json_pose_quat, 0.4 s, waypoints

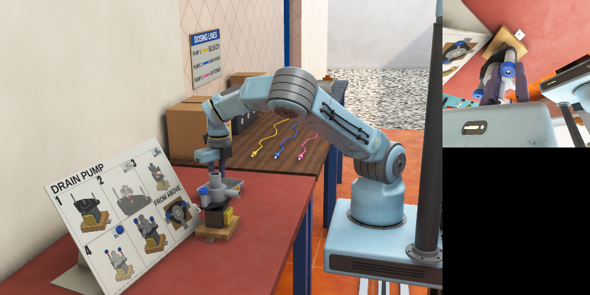R 506 82 151, 1 0 -100, -55 -83 0, 25. Base. Camera 51 1283 643, 33 -89 -30, -94 -33 -5
{"arm": {"position": [0.506, 0.082, 0.151], "rotation": [0.002, -0.957, 0.289, -0.003], "gripper": 0.025}, "base": [0.000, 0.000, 0.000]}

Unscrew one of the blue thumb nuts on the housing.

{"arm": {"position": [0.517, 0.081, 0.151], "rotation": [0.000, -0.992, -0.129, -0.002], "gripper": 0.000}}
